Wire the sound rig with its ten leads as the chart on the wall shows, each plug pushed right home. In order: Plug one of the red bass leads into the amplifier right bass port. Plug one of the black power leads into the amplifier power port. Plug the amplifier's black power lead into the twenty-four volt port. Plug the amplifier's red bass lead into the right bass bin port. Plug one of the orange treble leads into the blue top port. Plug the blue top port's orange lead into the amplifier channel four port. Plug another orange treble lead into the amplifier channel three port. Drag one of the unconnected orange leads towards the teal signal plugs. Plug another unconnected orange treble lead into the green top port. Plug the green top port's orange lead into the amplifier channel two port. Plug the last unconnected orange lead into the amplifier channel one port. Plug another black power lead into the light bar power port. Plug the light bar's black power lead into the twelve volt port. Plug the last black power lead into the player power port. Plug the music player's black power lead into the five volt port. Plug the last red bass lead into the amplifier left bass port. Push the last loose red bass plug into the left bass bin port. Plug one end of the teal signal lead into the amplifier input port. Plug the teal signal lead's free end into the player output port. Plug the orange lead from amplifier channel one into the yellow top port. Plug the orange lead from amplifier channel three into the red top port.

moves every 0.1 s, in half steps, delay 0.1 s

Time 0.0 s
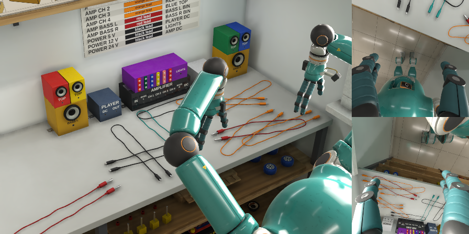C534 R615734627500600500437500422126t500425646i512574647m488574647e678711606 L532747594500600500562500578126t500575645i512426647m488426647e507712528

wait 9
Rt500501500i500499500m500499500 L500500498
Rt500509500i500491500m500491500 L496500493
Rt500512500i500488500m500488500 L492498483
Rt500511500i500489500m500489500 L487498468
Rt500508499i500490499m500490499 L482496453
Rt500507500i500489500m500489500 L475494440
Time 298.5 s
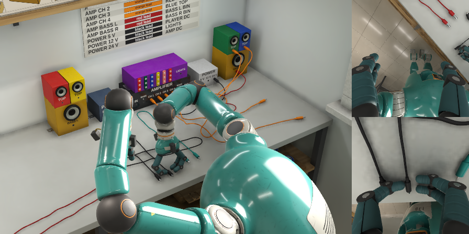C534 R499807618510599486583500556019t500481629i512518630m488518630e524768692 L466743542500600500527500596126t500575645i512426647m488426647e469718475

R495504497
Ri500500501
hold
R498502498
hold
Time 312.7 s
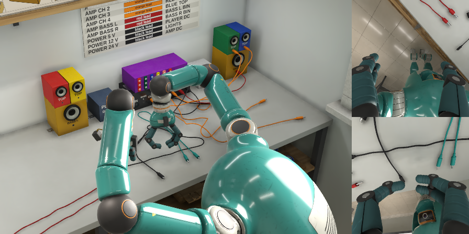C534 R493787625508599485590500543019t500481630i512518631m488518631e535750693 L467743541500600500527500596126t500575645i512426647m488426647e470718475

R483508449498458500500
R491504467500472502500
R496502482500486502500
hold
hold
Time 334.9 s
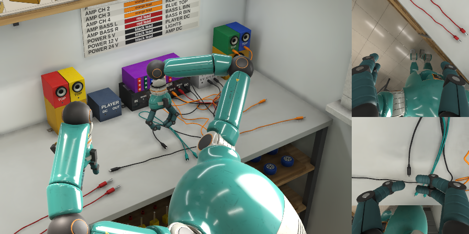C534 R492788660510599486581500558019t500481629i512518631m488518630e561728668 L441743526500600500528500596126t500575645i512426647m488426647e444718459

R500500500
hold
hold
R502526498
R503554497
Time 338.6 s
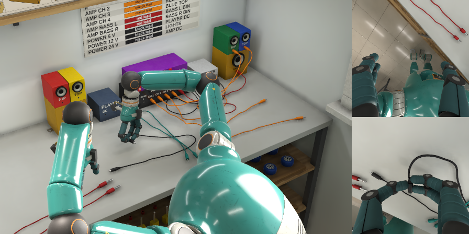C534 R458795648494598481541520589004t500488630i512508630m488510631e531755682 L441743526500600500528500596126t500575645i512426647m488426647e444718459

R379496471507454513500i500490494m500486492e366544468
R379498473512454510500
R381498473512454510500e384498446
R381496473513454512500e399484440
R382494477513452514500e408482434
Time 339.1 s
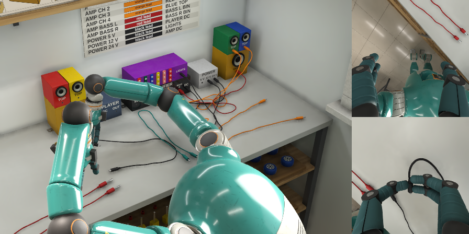C534 R425794639492598483497517598004t500488630i512508630m488510631e495765672 L441743526500600500528500596126t500575645i512426647m488426647e444718459

R391496481513446514500
R423494496515438511500
R471488517516432509500
R514486534520428506500
R540484542522426506500e534478532
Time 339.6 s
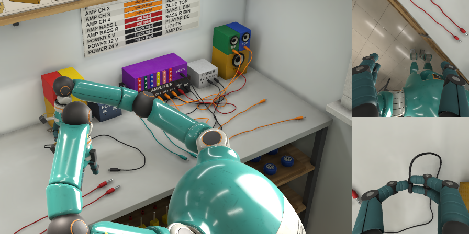C534 R402792636491599490444503583004t500488630i512508630m488510631e477760657 L441743525500600500528500596126t500575645i512426647m488426647e444718459

R553484544522426506500e557472547
R557484547522426507500t500513491i500491495m500487493e564478549
R560486550520426508500t500514490m500486492
R565488553518426506500
R575490561516428500500i500490494
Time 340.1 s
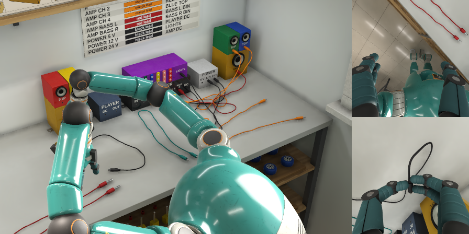C534 R418787651486599504403486519004t500488630i512508630m488510631e495755671 L441743526500600500528500596126t500575645i512426647m488426647e444718459

R585496570515432493500
R592502576516434488500
R593506578517436486500
R575518582516444488500
R542536587512456491500
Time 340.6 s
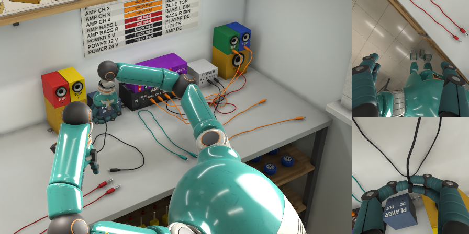C534 R439787669489599510408493462004t500488630i512508630m488510631e515753679 L441743526500600500528500596126t500575645i512426647m488426647e444718459

R509552580509470496500e528504506
R486560558e500506502
R479552537502498500500
R484536520
R494520510t500513491i500492495m500487493
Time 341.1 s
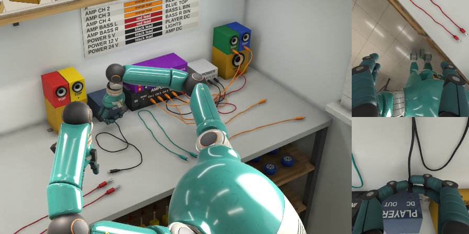C534 R442801687490599514419500441004t500488630i512508630m488510631e521755681 L441743526500600500528500596126t500575645i512426647m488426647e444718459

R498506502t500511493i500494496m500489494
hold
hold
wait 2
R498500500
hold
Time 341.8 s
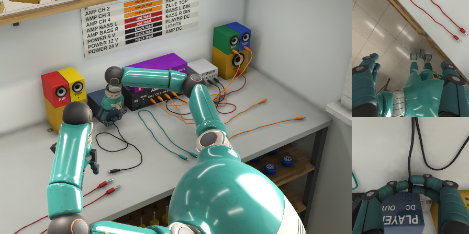C534 R441802688490599514419500441004t500488630i512508630m488510631e521755681 L441743526500600500528500596126t500575645i512426647m488426647e444718459

hold
hold
R498498502
R495498505
R493498508
R494498510502502502500
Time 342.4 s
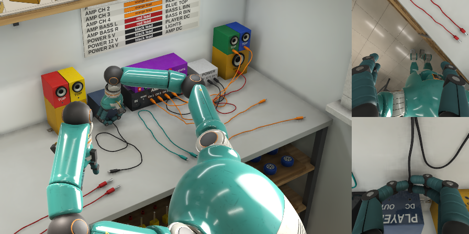C534 R440802689490599514419500442004t500488630i512508630m488510631e520755681 L441743526500600500528500596126t500575645i512426647m488426647e444718459

R494498510
R494498510
R494498510
R494498510502502502500
R494500510
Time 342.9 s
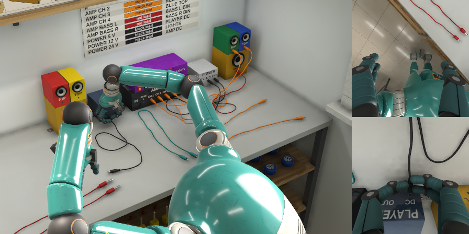C534 R438802691490598515418500442004t500488630i512508630m488510631e519756681 L441743526500600500528500596126t500575645i512426647m488426647e444718459

R496502509
R495504507
R495502507
R494500510t500512492i500492496m500488494
R492500512502500502500t500513491i500491495m500487493
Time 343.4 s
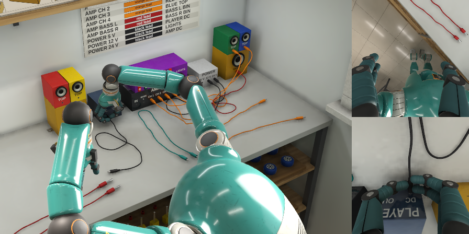C534 R438802693489598516418500443004t500488630i512508630m488510631e518756681 L442743525500600500528500596126t500575645i512426647m488426647e444718459

R491500514t500515490i500490494m500486492
R489500515503500503500
R489500517505500503500
R488500519505500503500
R486500521
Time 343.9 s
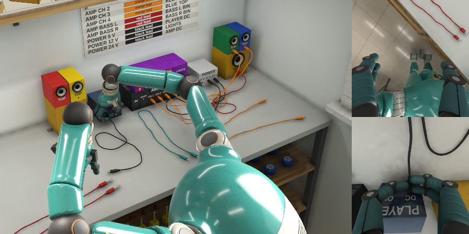C534 R436802695488598518418501443004t500488630i512508630m488510631e518756680 L442743525500600500528500596126t500575645i512426647m488426647e444718459

R489498517503500503500
hold
hold
R495500507t500514490i500491495m500487493
R500500502t500509493i500496497m500493495
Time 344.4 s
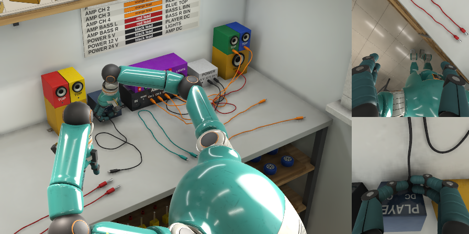C534 R436802695487597520418500443004t500488630i512508630m488510631e518756680 L442743525500600500528500596126t500575645i512426647m488426647e444718459

R502500500500500500500t500500498i500504500m500501498
Rt500495500i500508501m500506499
Rt500494500i500509501m500507499
Rt500494500i500507501
Rt500497500i500503501m500503501
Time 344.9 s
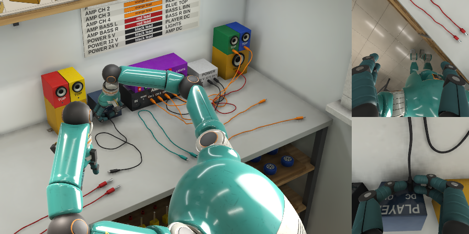C534 R436802695487597520418500443016t500483630i512516630m488516630e518756681 L441743526500600500528500596126t500575645i512426647m488426647e444718459

Rt500499500
R500496498i500499500
R505474493t500501500m500499500
R511450483t500501500i500500499m500500499
R526436461498500498500t500499500
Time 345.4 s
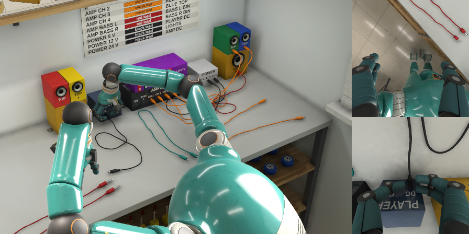C534 R437798694487597520418500443017t500482629i512517631m488517631e518756681 L441743526500600500528500596126t500575645i512426647m488426647e444718459

R540434440495500497500i500501500m500501500
R547442424493496495500
R545452416493488495500
R535472406495472495500
R523492399497454497500
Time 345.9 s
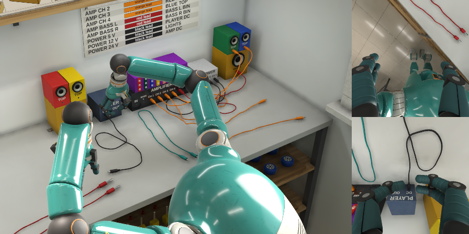C534 R447783676488598515422500437019t500481630i512517630m488518631e524750681 L441743526500600500528500596126t500575645i512426647m488426647e444718459

R514506395498440498500e500494498
R508514394500434498500e491496498
R505516392500430498500
R503516391498430498500
R503516393498432500500
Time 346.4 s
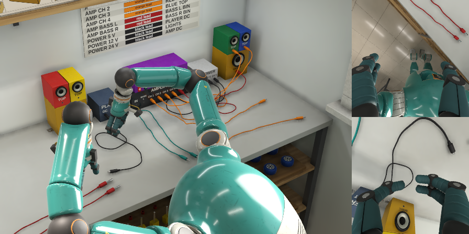C534 R450784646483598506470501405019t500481630i512517630m488518631e522749680 L441743526500600500528500596126t500575645i512426647m488426647e444718459

R504516397498432500500
R503514411500440500500
R503512428500452498500
R502508452498468498500
R500504473498482500500
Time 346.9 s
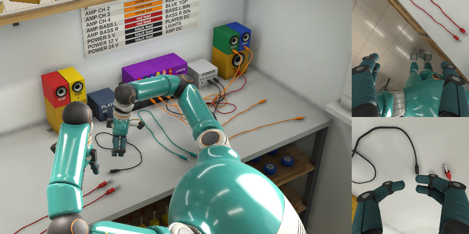C534 R451788622483599496523500403019t500481630i512517630m488518631e510753678 L441743526500600500528500596126t500575645i512426647m488426647e444718459

R501502487500492500500
hold
hold
hold
hold
R500526498
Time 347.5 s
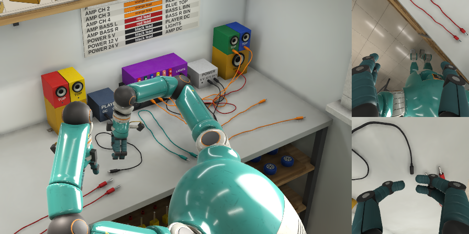C534 R451788620483599495529500404019t500481630i512517630m488518631e508754677 L441743526500600500528500596126t500575645i512426647m488426647e444718459

R497554495500502500500
R499566494e505520505
R499562494e508516507
R499552496
R500542498
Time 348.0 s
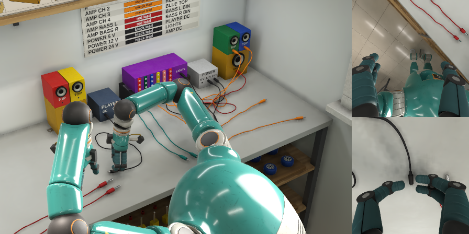C534 R451803618483599495528500404019t500481630i512517630m488518631e508758678 L441743526500600500528500596126t500575645i512426647m488426647e444718459

R500528500
R500516500
hold
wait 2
Rt500506500i500496501m500495500
R502502502
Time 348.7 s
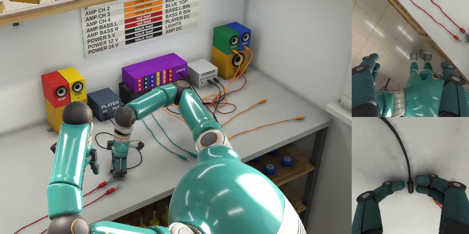C534 R451808618483598495528500404019t500481630i512517630m488518631e509760678 L441743526500600500528500596126t500575645i512426647m488426647e444718459

Rm500495500
Rt500503500i500496501m500495500
Rt500503500i500496501m500495500
Rt500498500i500496501m500499500
R500500502500502500500i500496501
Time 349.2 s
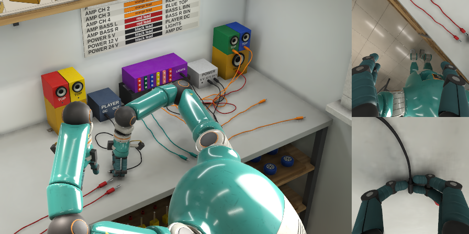C534 R451808618483598495528500404007t500487630i512511630m488511631e509760678 L441743526500600500528500596126t500575645i512426647m488426647e444718459

Ri500496500
R500502502i500495500
hold
Rt500506497i500498499m500496498
Rt500511494i500495497m500492496
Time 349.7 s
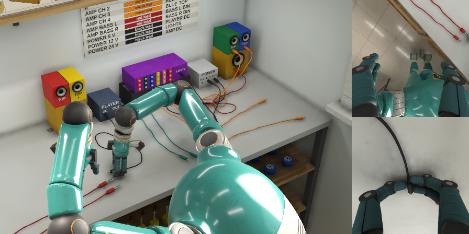C534 R451808618483598495527500404007t500484630i512507630m488511631e509760678 L441743526500600500528500596126t500575645i512426647m488426647e444718459

Rt500515491i500492494m500488493
Ri500490494
R500484500t500513492
R500456500t500510494i500493496m500491495
R509432514500502500500t500510495i500493497m500491496
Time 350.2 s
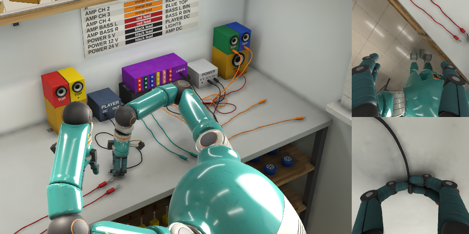C534 R452807619483599495527500404004t500487629i512507629m488510630e509760678 L441743526500600500528500596126t500575645i512426647m488426647e444718459

R528420537500508498500
R546430562500516498500
R560454579499520496500t500511493i500492495m500490494
R569472589499522494500t500510494m500490495
R571478591499524494500
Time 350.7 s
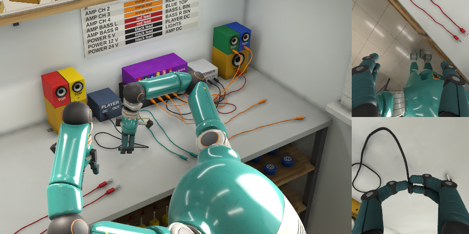C534 R460789631484599496517499401004t500488629i512507630m488511631e525750681 L441743526500600500528500596126t500575645i512426647m488426647e444718459

R571478591499526496500i500492496
R569476591499524496500
R569476593499524494500e606462459
R569478593499524494500e589472458
R569478593499524496500e575480459
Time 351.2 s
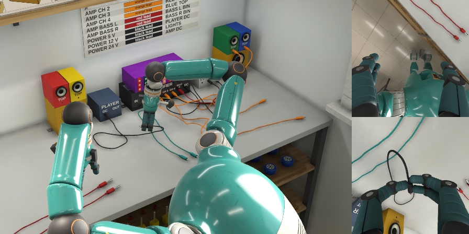C534 R480783657488599498494497400004t500488630i512507631m488510631e560736673 L441743526500600500528500596126t500575645i512426647m488426647e444718459

R569476593499524496500
R569476593497524497500t500511493i500491495m500489494
R569478591497524495500
R569478593499524494500t500513492i500490494m500488493
R569476593499524496500t500514491i500489494m500487493
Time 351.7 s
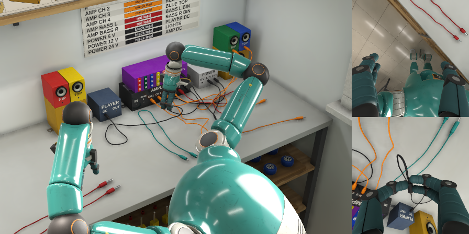C534 R499777682491600497472495404003t500488630i512507631m488510631e576732663 L441743526500600500528500596126t500575645i512426647m488426647e444718459

R569476593499524496500i500489493m500487492
R569476593499524496500t500515490
R569480593497524497500i500489493
R571482593497526497500
R575492590501528496500
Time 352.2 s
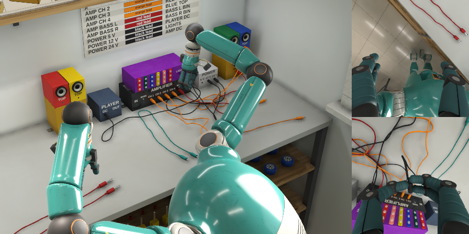C534 R521770710494600496448493415003t500488630i512506631m488510631e576731662 L441743526500600500528500596126t500575645i512426647m488426647e444718459

R580508583504530499500
R584526576508532500500
R585538570510532500500
R576552567518534498500
R558566569527534494500
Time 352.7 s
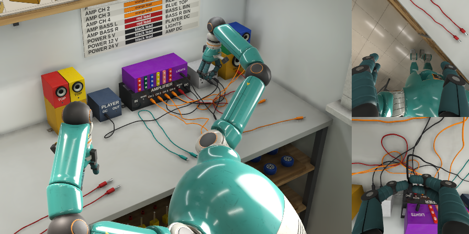C534 R543775732494600503426497433003t500488630i512506631m488510631e578733662 L441743526500600500528500596126t500575645i512426647m488426647e444718459

R526576570527528492500
R488580574521518491500
R466578569515508493500
R464572553
R473556535
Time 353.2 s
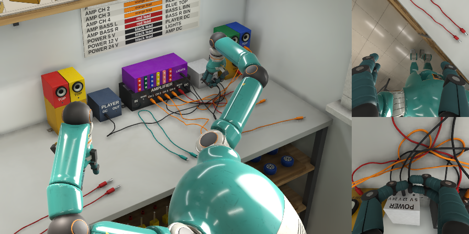C534 R545795751502598522415513448003t500488630i512506631m488510631e572738669 L441743526500600500528500596126t500575645i512426647m488426647e444718459

R482536520
R490518510t500513491i500490494m500488493
Rt500511493i500492495m500490494
hold
hold
